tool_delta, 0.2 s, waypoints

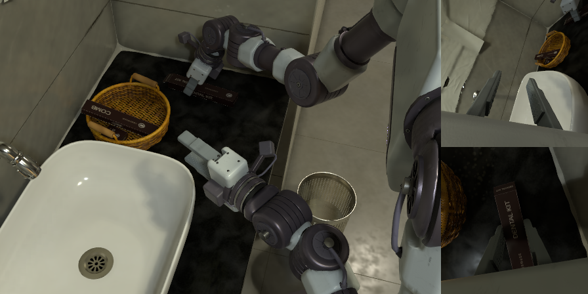R -60 962 1000, -35 93 14, 38 1 92, 36. L -46 707 584, -69 9 71, 17 99 4, 50. Camera 968, 2 77 64, 100 -2 0

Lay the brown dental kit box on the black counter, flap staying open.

R499500501500500500517 L500500500500500500500
